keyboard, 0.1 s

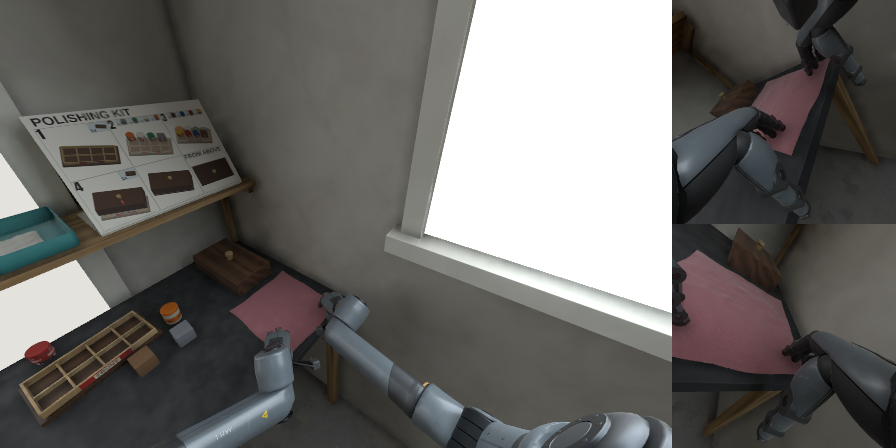R -22 714 549, -4 99 15, -39 -15 91, 96, tips 17 -13 122, 29 105 124, 6 107 125, -18 107 121. L -148 711 412, -6 99 9, 22 10 -97, 96, tips 16 13 122, 29 -106 123, 6 -107 125, -18 -107 121. Base. Head -25 32. Camera 721, 0 53 85, 100 0 0

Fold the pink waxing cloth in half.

R> f1 s1 L> f2
